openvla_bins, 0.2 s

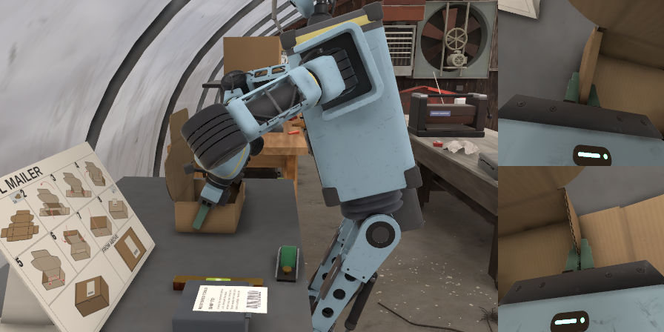R -114 93 1379, -55 80 24, 8 -23 97, 2. L -137 151 1142, -43 87 24, 7 -23 97, 9. Base. Camera 446, 0 -97 -24

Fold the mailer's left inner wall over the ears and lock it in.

128 126 128 128 128 128 70 128 133 130 128 128 128 11 128 128 128
